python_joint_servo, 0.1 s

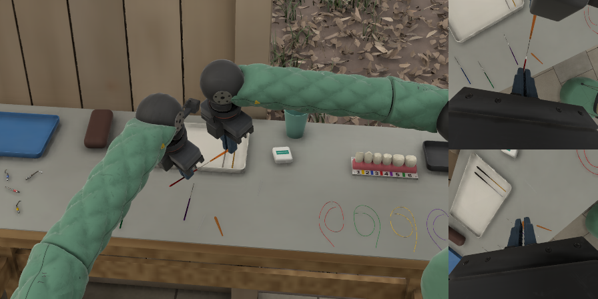R joints 83 57 -75 102 -110 105 136, 807 -418 169, 12 -28 -95, -99 6 -14, 6. L joints 84 6 -77 81 -97 76 -23, 816 -287 171, 9 -41 -91, -99 7 -13, 2. Torso joints 574. Camera 27 538 1069, 51 -62 -59, -77 -64 0
right.servo_j([1.444, 0.994, -1.301, 1.787, -1.912, 1.840, 2.370])
right.gripper.move(0.006)
left.servo_j([1.464, 0.103, -1.337, 1.411, -1.692, 1.335, -0.396])
left.gripper.move(0.002)
torso.move(0.574)

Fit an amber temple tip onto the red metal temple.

right.gripper.move(0.000)
left.servo_j([1.465, 0.104, -1.339, 1.414, -1.698, 1.331, -0.395])
left.gripper.move(0.013)
